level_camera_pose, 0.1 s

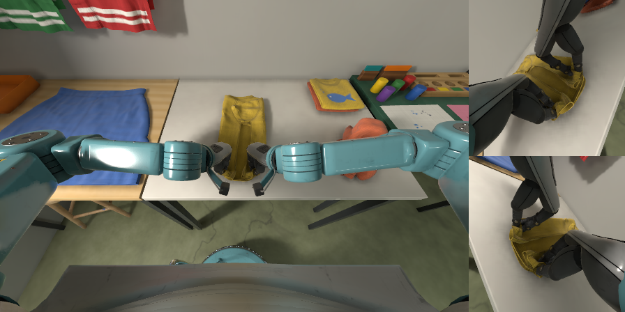R 65 444 239, 0 100 1, -42 -1 91, 2, tips 15 34 125, 22 50 126, 8 51 125. L -37 443 239, 0 100 0, -43 0 -91, 1, tips 15 -35 125, 21 -51 126, 2 -50 125. Base. Head 0 57. Camera 1242, 0 84 54, 100 0 0
R516611310500600501458499591002t500500500i500500500m500500500 L491611310500600500457500409001t500500500i500500500m500500500 B500500500 E500500

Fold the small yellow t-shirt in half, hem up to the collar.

R516612310500600500458499591000t505538482i497476488m498488493 L491611310500600500458500409000t505462482i497524488m503511494 E499500
